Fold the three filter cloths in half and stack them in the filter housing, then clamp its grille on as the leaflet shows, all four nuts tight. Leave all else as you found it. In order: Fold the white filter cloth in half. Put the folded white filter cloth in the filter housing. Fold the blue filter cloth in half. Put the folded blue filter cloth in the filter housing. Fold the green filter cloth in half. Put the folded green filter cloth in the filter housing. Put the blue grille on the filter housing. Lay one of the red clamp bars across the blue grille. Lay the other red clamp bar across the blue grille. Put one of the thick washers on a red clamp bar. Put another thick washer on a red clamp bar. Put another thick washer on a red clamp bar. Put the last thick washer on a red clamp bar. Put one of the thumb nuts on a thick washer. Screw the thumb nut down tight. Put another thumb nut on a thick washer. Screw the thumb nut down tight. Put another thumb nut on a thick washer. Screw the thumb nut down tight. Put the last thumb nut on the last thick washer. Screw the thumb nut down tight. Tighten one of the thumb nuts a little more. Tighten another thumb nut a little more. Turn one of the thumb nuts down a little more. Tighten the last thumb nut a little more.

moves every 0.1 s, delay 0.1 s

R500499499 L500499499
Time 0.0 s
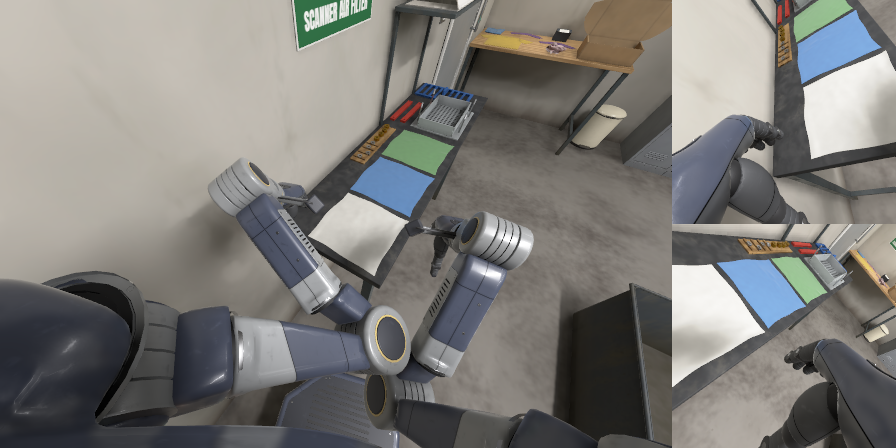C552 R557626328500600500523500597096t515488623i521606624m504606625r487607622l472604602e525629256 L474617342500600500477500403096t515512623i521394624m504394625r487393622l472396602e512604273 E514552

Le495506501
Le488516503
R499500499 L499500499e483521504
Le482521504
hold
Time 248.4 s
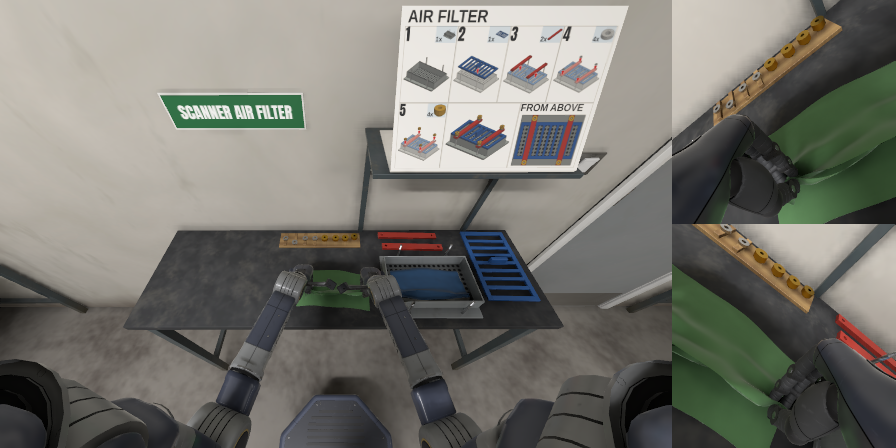C549 R522696344496600496499504600003t516531623i522548625m504550625r487552623l471553610e548640245 L474696346503600496501496400001t516467623i521451625m504451625r487447623l470446611e448640247 E500549

R500499500499500500500t499479501i500530500m500525500r500527499l501526499 L500499499t499523501i500470499m500473500r500474499
Rt500488500i499517498m500514499r502514498 L500498499499500500500i499481497m500486498r502486498
R500498499499500499500m500507499r502507499l502508498 L500497500i500492499m500492499r502492498l502493498
R500497499499500499500 L500497501499500500500
R500496500499500500500 L500497500498500500500m500496500
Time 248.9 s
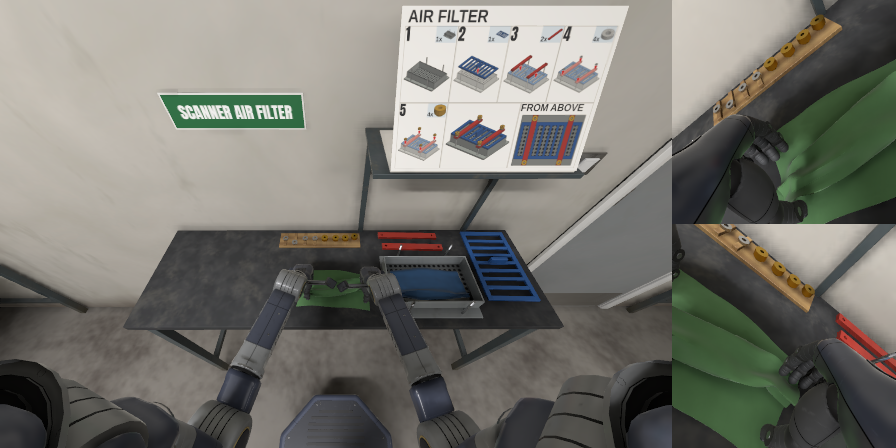C549 R523696344497600494499506600059t515510624i521584625m504584625r487584622l472586609e547640246 L474696346503600494501494400059t515491624i521415625m504417626r488416621l472414609e449640248 E500549

R500497500498500500500r500501500 L500497500
R500497500498500500500 L500497500499500500500
L500497500499500500500
R500498500499500500500 L500498502499500500500
R500499502499500500500 L500499503499500500500
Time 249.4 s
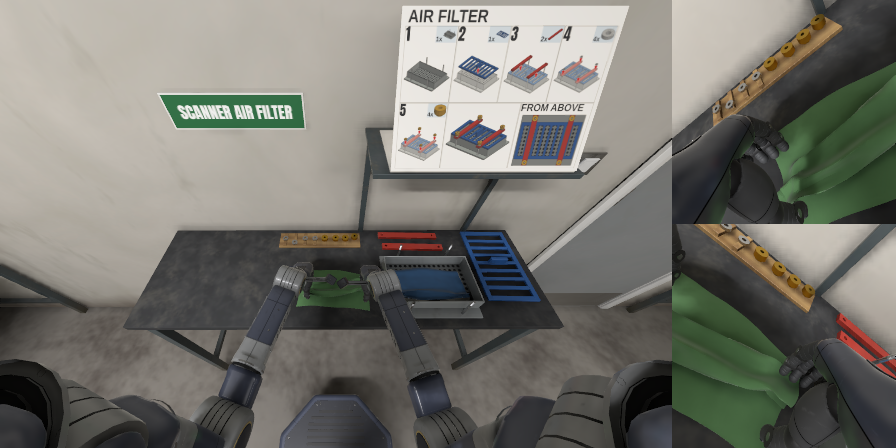C549 R523695344497600491499509600060t515509624i521585625m504584625r487585622l472587609e546640247 L474695347503600491501491400060t515491624i521415626m504416626r488415621l472413609e449639250 E500549

R500499503499500500500 L500500503499500500500
R500499503499500500500 L500499503499500500500
R500500502499500500500 L500499503498500500500
R500500502499500500500 L500500503
R500499502499500500500 L500500503499500500500
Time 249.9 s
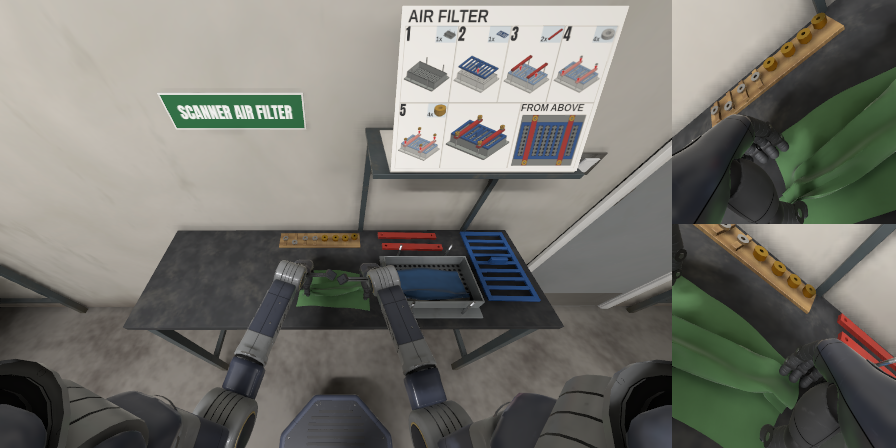C549 R523695346497599489499511599060t515509624i521585625m504584625r487585622l472587609e544639249 L474695349503599489501489401060t515491624i521415626m504416626r488415621l472413609e450639253 E500549

R500499502499500500500 L500499503
R500501501 L500500502
R500503500 L500502500
R501503500 L500503499
R501503499 L500503499
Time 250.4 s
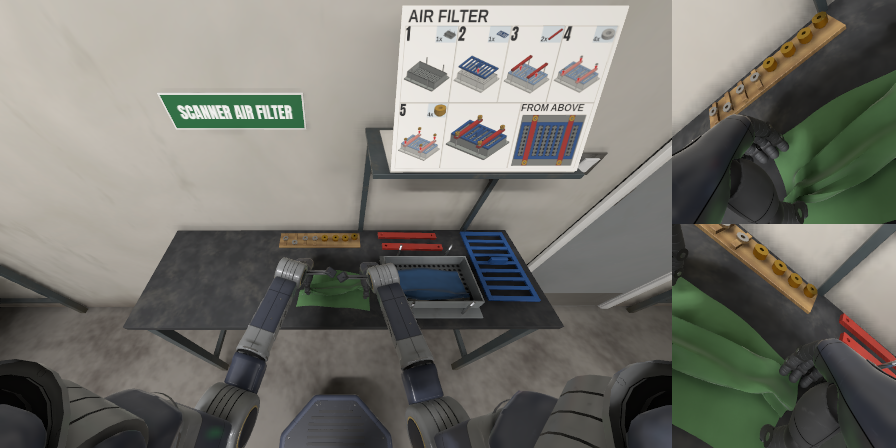C549 R523695347497599488499512599059t515509624i521585625m504584625r487585622l472587609e543639251 L474695350503599488501488401060t515491624i521415626m504416626r488415621l472413609e451639255 E500549

R500503499 L500504499
R500503499 L500503500
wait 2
R500500499
hold
Rm500501501
R499498501 L500498499
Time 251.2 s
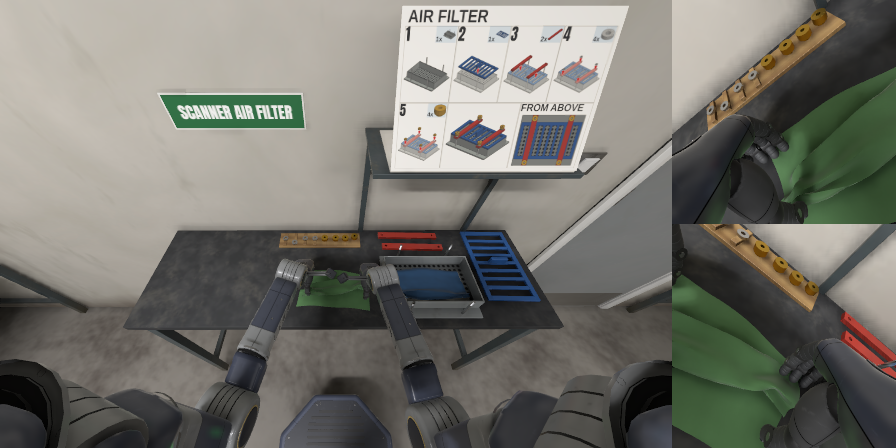C549 R523697347497599488499512599059t515509624i521585625m504584625r487585622l472587609e543639251 L474697350503599488501488401060t515491624i521415626m504416625r488415621l472413609e451639255 E500549

R499497502499500501500 L500496499
R500497504 L500496500
R500498506
R500499506 L500499500
R500500506 L500500500
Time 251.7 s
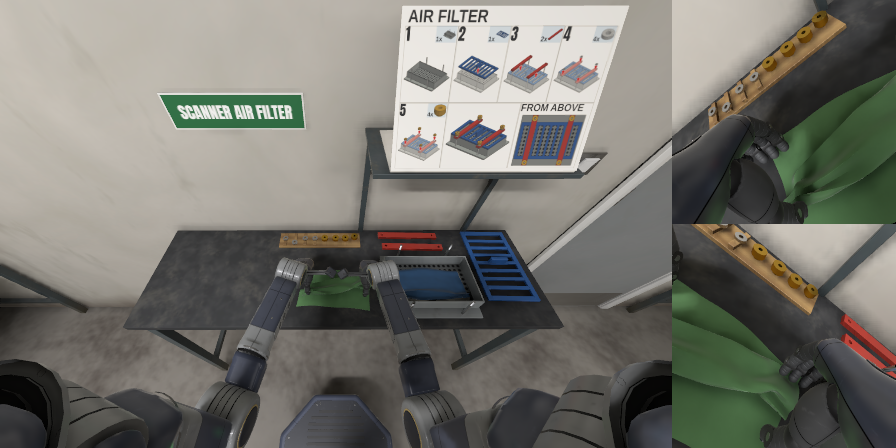C549 R522696350496599487499513599060t515509624i521585625m504585626r487585622l472587609e542639253 L474696351503599488501488401060t515491624i521415626m504416625r488415621l472413609e451639255 E500549

R500503503m500500499 L500502500
R500504500 L500504500
R500503499 L500503499
hold
Rm500501501
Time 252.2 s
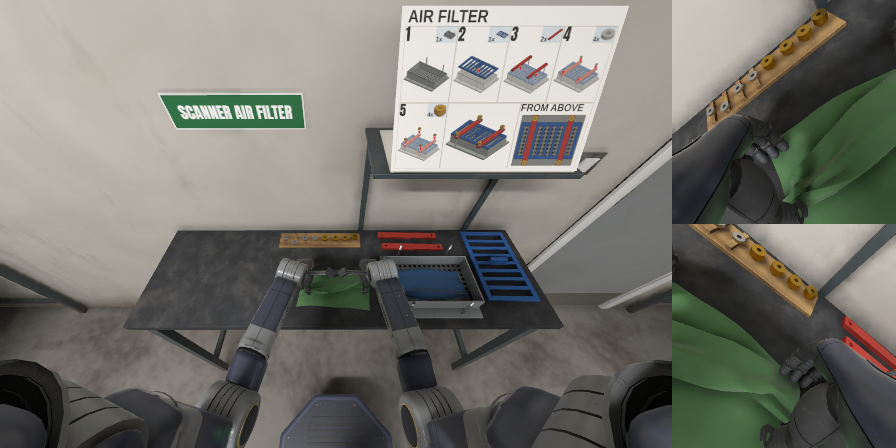C549 R522697352496599488499512599059t515509624i521584625m504584624r487585622l472587609e541638255 L474697351503599488501488401060t515491624i521415626m504415625r488415621l472413609e451639256 E500549

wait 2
Rm500502501
Lm501500500
L500501499
Rm500503501
hold
L500500499499500500500
hold
L500501499
Rm500503502
R500501498m500504502
Lm499500500
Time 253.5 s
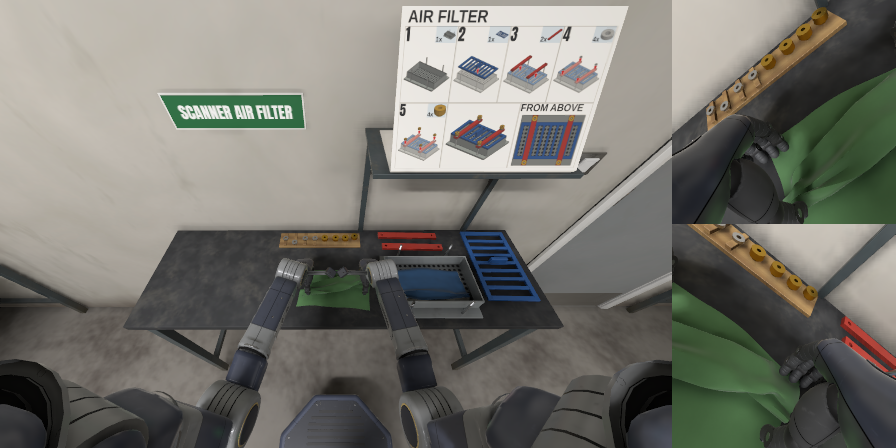C549 R522697352496599488499512599059t515509624i521584625m504583625r487585622l472587609e541638255 L474697351503599488501488401060t515491624i521415626m504416625r488415621l472413609e451639256 E500549

L501502499
hold
Lm500500501
hold
Rm500504500
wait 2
R500502501 L500501500
R500502504 L500501502
R500502506m501505501 L500501505
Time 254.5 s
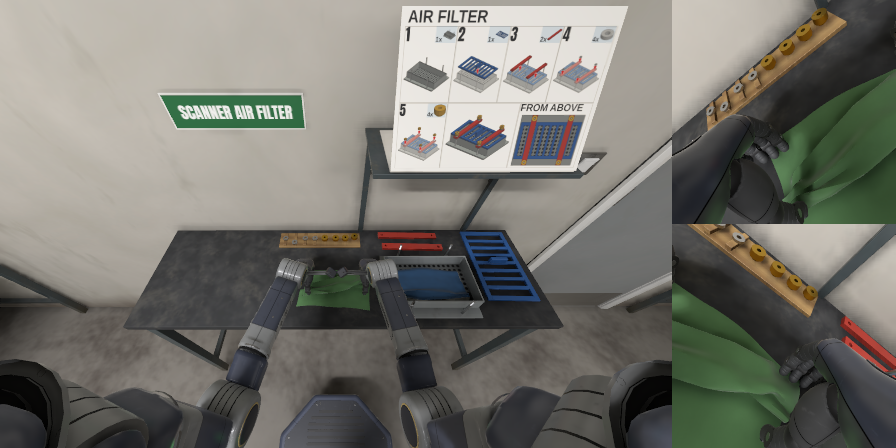C549 R522697352496599488499512599059t515509624i521585625m504584625r487585622l472587609e540638256 L474697352503599488501488401060t515491624i521416626m504416625r488415621l472413609e451639256 E500549

R500502507 L500501507i499500499m500498501
R501502508 L500501507m500496501
R501502508 L500501508m500494501
R500501508m499505501 L500501508i500498500
R500501508 L500501507m500492501
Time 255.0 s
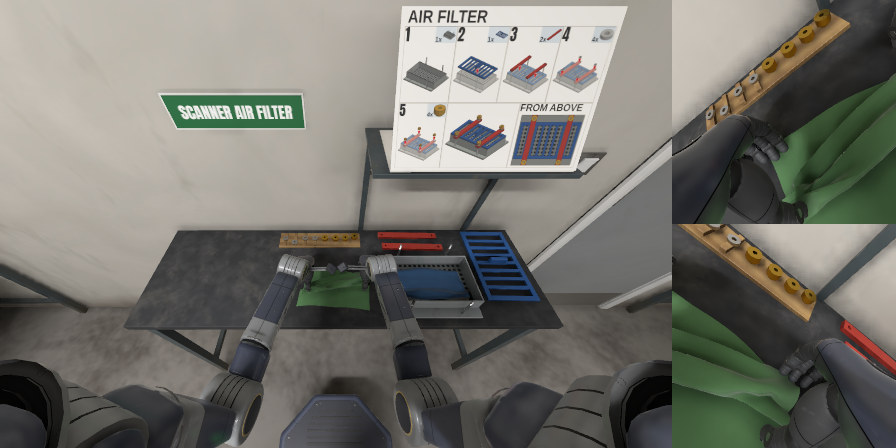C549 R522697356496599487499513599059t515509624i521585625m505584625r487585622l472587609e538637260 L474697355503599488501488401058t515491624i520417625m504420625r488415621l472413609e452638260 E500549

R500501508m499506501 L499501507i501499501m500491501
R501502508 L499501507i501499501m500491501
R501502508 L500501507m500491501
R500501507m500504500 L500501508i500497500m500491501
R500501508 L500502508
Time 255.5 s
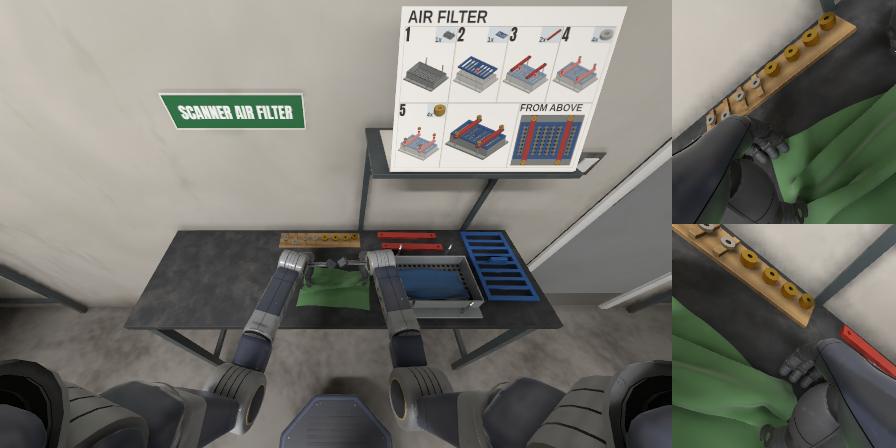C549 R522697361496599487499513599060t515509624i521585625m504584625r487585622l472587609e536635265 L474697359503599488501488401059t515491624i521418626m504417625r488415621l472413609e453637264 E500549

R500502508 L500501508i500496500
R500502508 L499501507
R500501508 L499501507i500496500
R500501506 L500501506
Lm500493502
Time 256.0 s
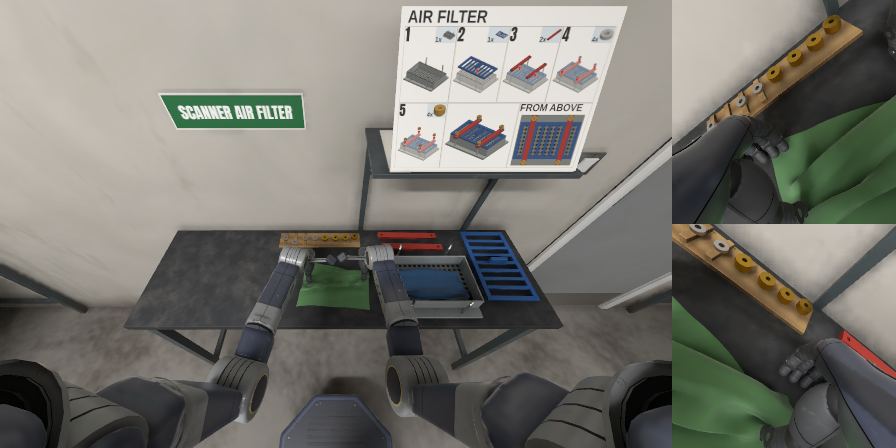C549 R522698365496599487499513599059t515509624i521584625m504584625r487585622l472587609e535634269 L474697363503599488501488401060t515491624i521415625m504415625r488415621l472413609e454636268 E500549

Li500498500
Rm500506502
Li500501500m499492501
Li500502500
Lm499493501
R500498499501500500500 L499498500501500499500
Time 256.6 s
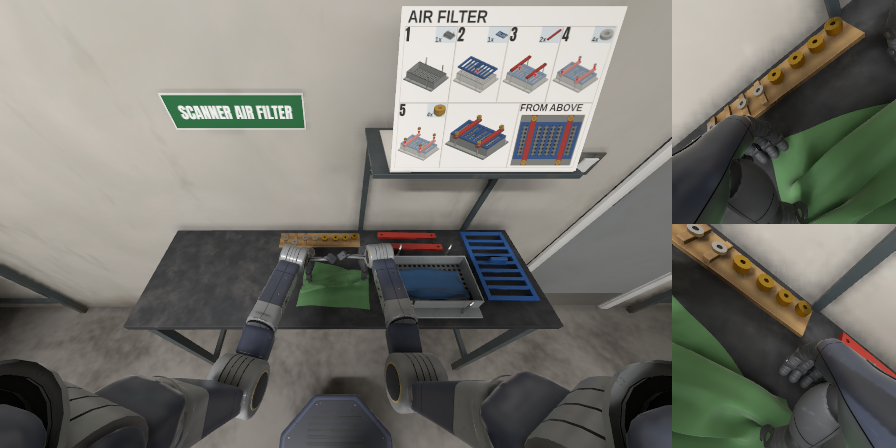C549 R522697366496599488499512599059t515509624i521584625m504584626r487585622l472587609e535634270 L474697363503599488501488401060t515491624i521415625m504415626r488415621l472413609e454636268 E500549

R500491498502500500500m500506501 L499492499502500499500
R500486497503500500500 L499486498503500500500
R500484495504500500500m500497499 L500484497503500500500m500503499
R500488488505500500500m500495499 L500489490505500500500m501506499
R500495480507500500500 L500495483508500500500
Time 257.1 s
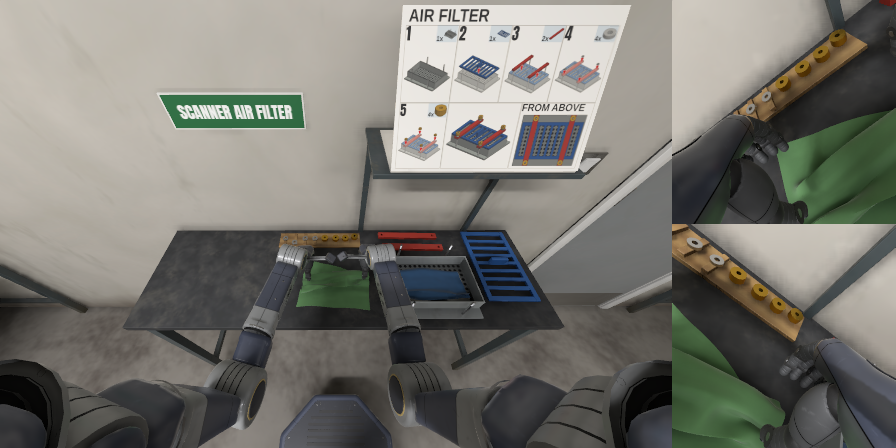C549 R522692363497600494499506600061t515509624i521584625m504587626r487585622l472587609e537636262 L474692361504600494501494400062t515491624i521415625m504412626r488415621l472413609e453637261 E500549

R500499475509500500500 L500499479509500500500m500503499
R500500474509500500500 L500499479508500500500
R501500475508500500500 L500500479508500500500
R501500475508500500500 L500501480509500500500
R500500475508500500500 L501501480509500500500
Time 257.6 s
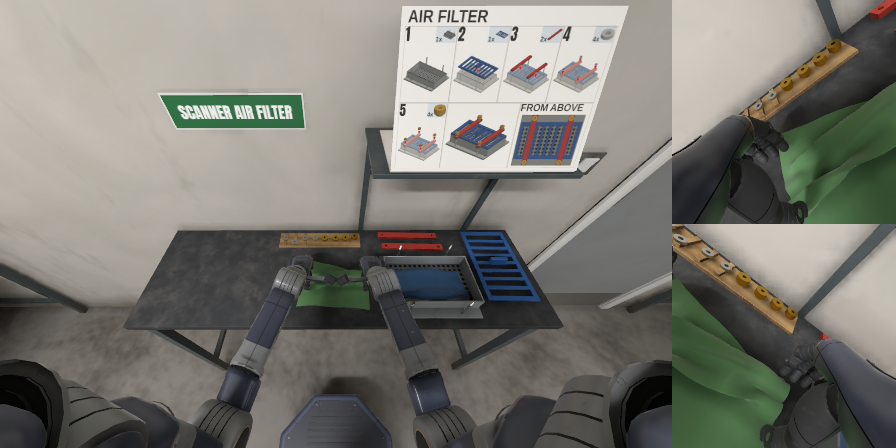C549 R523691351497599511499489599060t515509624i521584625m504585626r487585622l472587609e549640244 L474692351503599510501510401060t515491624i521415625m504415625r488415621l472413609e448640245 E500549

R500501475508500500500 L500500479508500500500
R499503482507500500500 L500502484506500500500
R499506491 L500506493
R500508498501500500500 L500508499502500500500
R501509500501500500500 L500508500
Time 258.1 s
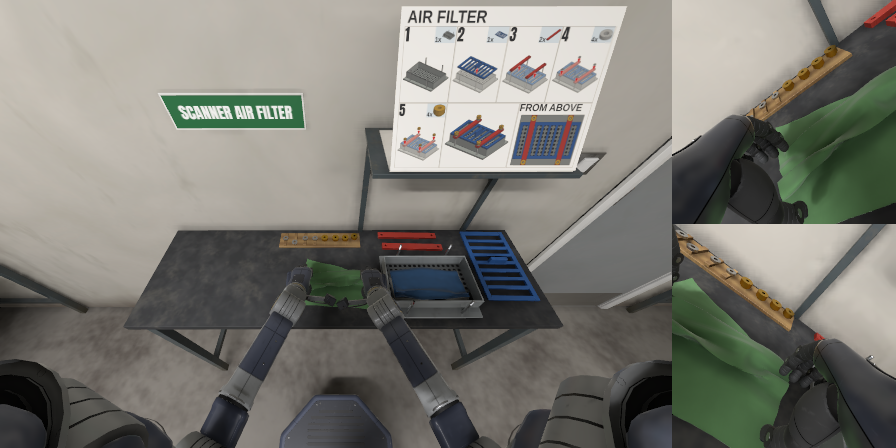C549 R522693344496598520499480598060t515509624i521584625m504585626r487585622l472587609e557639237 L474693346503598520501520402060t515491624i521415625m504415625r488415621l472413609e444640237 E500549

R500508499502500500500 L500509498501500500500
R500508497 L500508497502500500500
R500505497501500500500 L500505498
hold
hold
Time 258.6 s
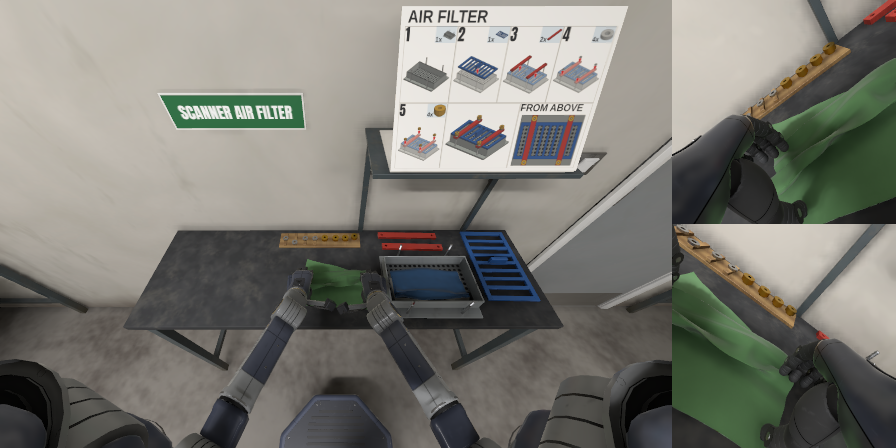C549 R522696344496597522499478597059t515511624i521584625m504585626r487585622l472587609e557639237 L474696346503597522501522403060t514490624i521415625m504415625r488415621l472413609e444639237 E500549

Rt500498500
Lt501501500
Rt500498501 Lt502501501
Rt500498501
R500502499
Rt500497500
R501502499 Lt502501500
Rt501497500
Lt503501500
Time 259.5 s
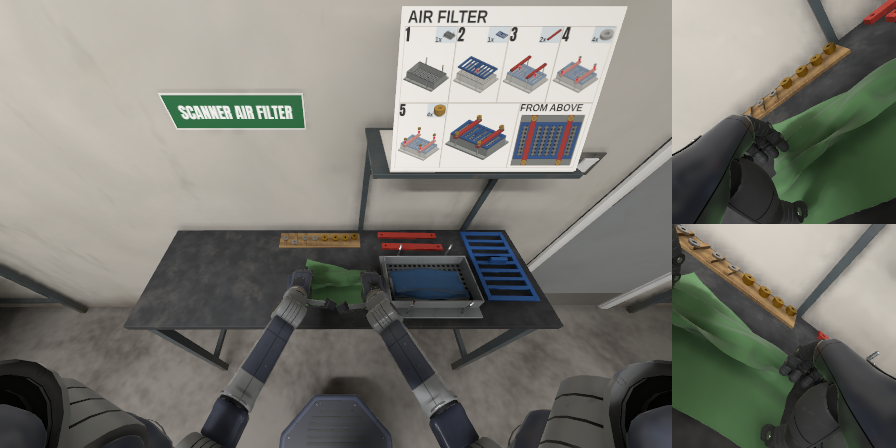C549 R522696344496597522499478598059t515510625i521584625m504585626r487585622l472587609e557639237 L474696346503598522501522402060t515491624i521415625m504415625r488415621l472413609e444639237 E500549

Rt501497500
Lt503501500
Rt501496500
hold
R501502496 L500501496
R501502493t501496499 L500501493t503501500
R500502491 L500501491
R500501490 L500501490
R501501490t501493500 L500501489t501504500
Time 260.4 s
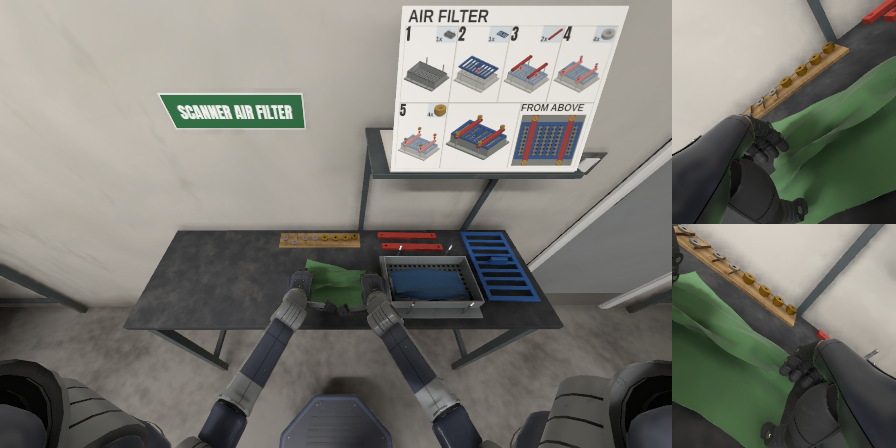C549 R522696342496597522499478597058t515511624i521584625m504585626r487585622l472587609e559639234 L474696343503597522501522402058t516488624i521415625m504415625r488415621l472413609e443639234 E500549

R500502490 L500501489t500505500
R500502490 L499502490t500506500
R500502490t500494500 L499502490
R500503490 L499502490t499507500
R500503490t499493501 L500502490
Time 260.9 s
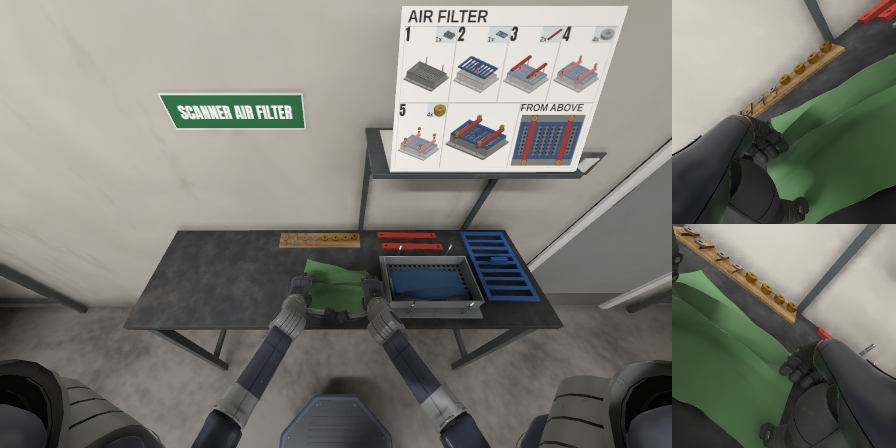C549 R522696338496597522499478597058t516511624i521584625m504585626r487585622l472587609e562638232 L474697339503597522501522403057t517488624i521415625m504415625r488415621l472413609e442639231 E500549

R501502489t499492501 L500502489t498508500
R501502489t499490500 L499503489
R501503489t499489500 L499503489t498509500
R501503489t499489500 L499502489
R501503489t498489500 L499502489t498510500
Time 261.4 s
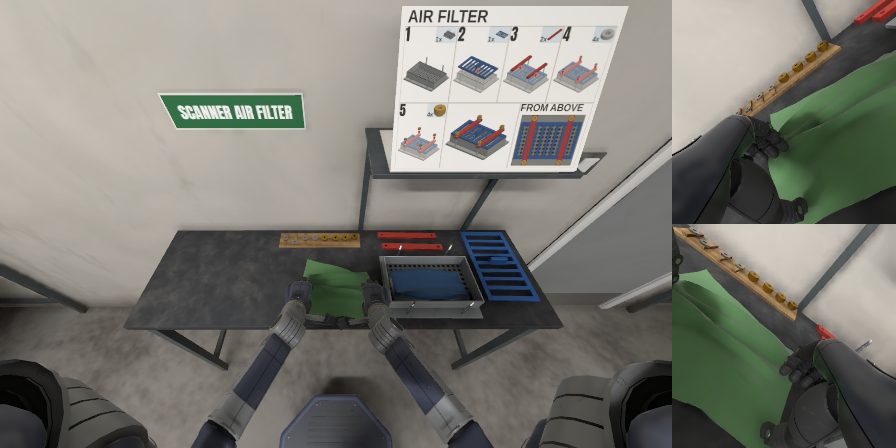C549 R522696334496597523499477597057t516512625i521584625m504585626r487585622l472587609e564637230 L475697335504597523501522403058t516488624i521415625m504415625r488415621l472413609e440638228 E500549

R500503490t498489499 L499503489
R501503492t498488499 L499503492t499510499
Rt499488499 L499503495
R501503496
Rt499489499 Lt500510500
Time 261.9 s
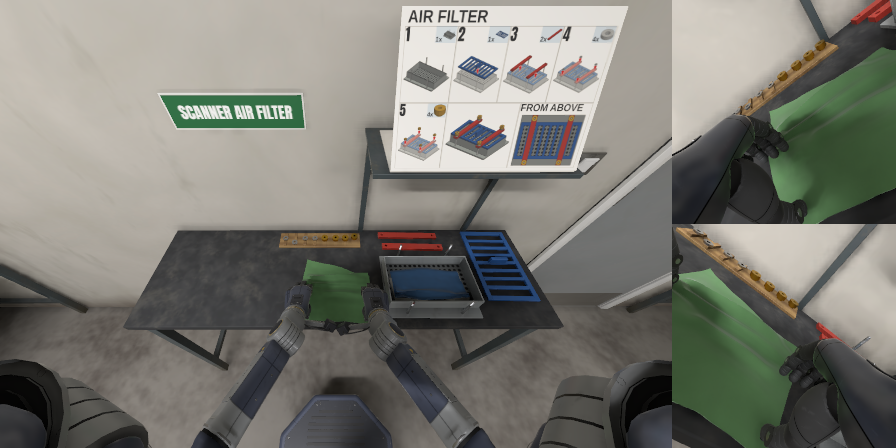C549 R522696331496597522499478597059t515510625i521584625m504585626r487585622l472587609e566637228 L475696332504597522501522403059t514490624i521415625m504415625r488415621l472413609e439637226 E500549

hold
R501500499 L499503497500500500500
R501495500499500499500t499489499
R500491502498500500500
R499488504498500500500t500502500 Lt501509500
R499490510496500500500t501508501
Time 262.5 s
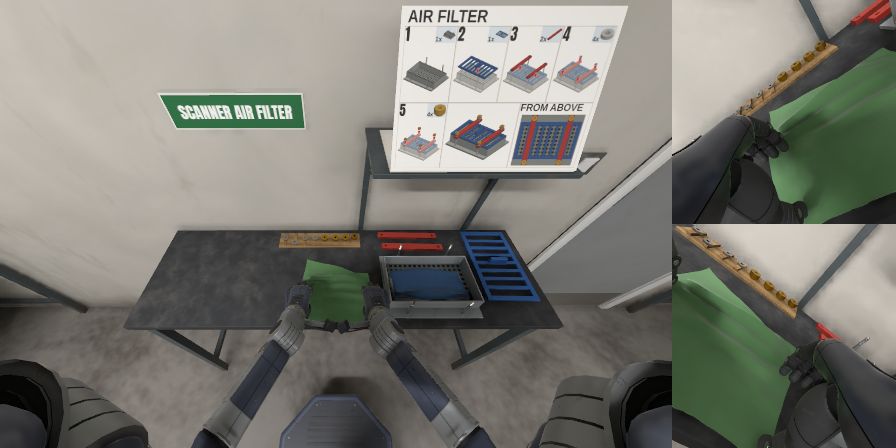C549 R523694331496598520499480598070t514499623i521584625m504585626r487585622l472587609e566637229 L475696332504597523501523403060t514491624i521415625m504415625r488415621l472413609e439637226 E500549

R499494517492500500500t501509501
R498496522490500500500
R498496522491500500500 Lt502510499
R498495522491500500500
R498495522490500500500
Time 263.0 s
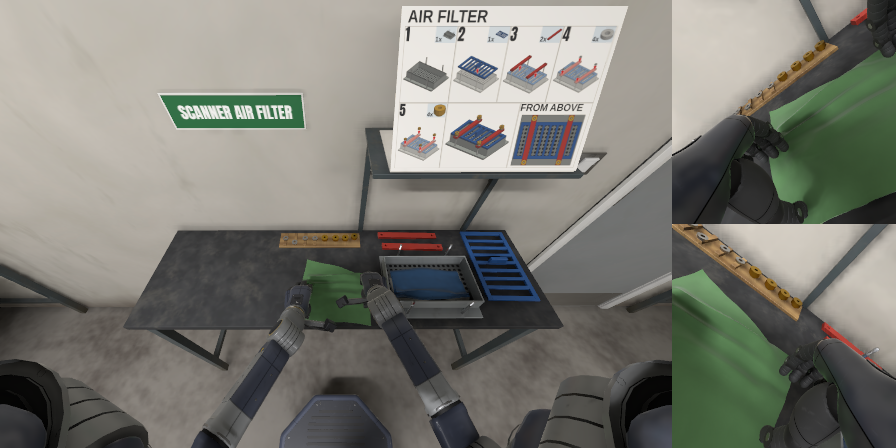C549 R522691341497600505499495600060t515509625i521585625m504585626r487585622l472587609e552640241 L475696332504597522501522403061t515491624i521415625m504415625r488415621l472413609e439637225 E500549

R497495522490500500500
R498496521491500500500
R493497517493500499500
R485499511496500499500 Lt501509500
R479501507498500500500 Lt502508500
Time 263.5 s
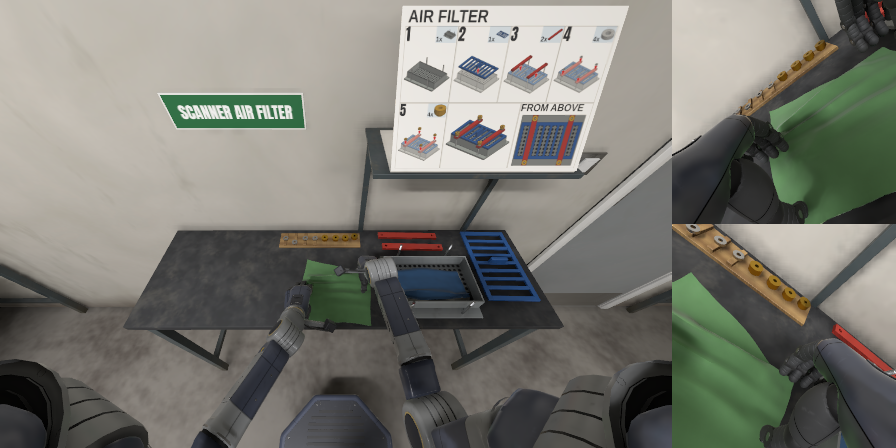C549 R519690351497599488499512599060t515509625i521585625m504585626r487585622l472587609e540638256 L475696332504597522501522403061t515491624i521415625m504415625r488415621l472413609e439637225 E500549

R478501505498500500500
R479501506498500500500
R479501507 Lt502508499
R479501507499500500500
R479502506498500500500 Lt501507500
